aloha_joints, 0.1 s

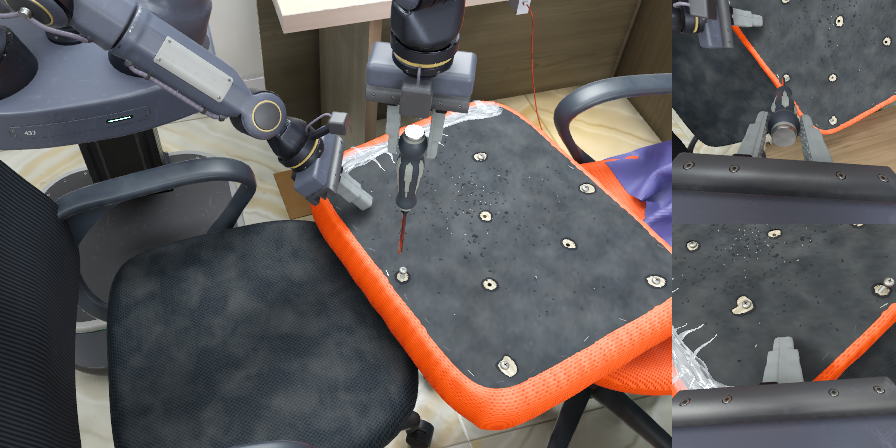R joints -51 88 9 64 110 -7 47, 390 410 655, 25 64 -73, 93 -36 0, 0. L joints 22 32 10 62 -25 82 -37, 532 425 903, 0 0 -100, 43 90 0, 35. Torso joints 374. Camera 1095 192 1470, -63 16 -76, 24 97 0
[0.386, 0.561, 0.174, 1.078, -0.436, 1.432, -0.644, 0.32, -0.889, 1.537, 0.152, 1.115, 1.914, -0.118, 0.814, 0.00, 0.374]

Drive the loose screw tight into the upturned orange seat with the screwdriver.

[0.350, 0.560, 0.112, 1.077, -0.401, 1.423, -0.173, 0.23, -0.887, 1.541, 0.154, 1.112, 1.914, -0.122, 0.811, 0.00, 0.374]
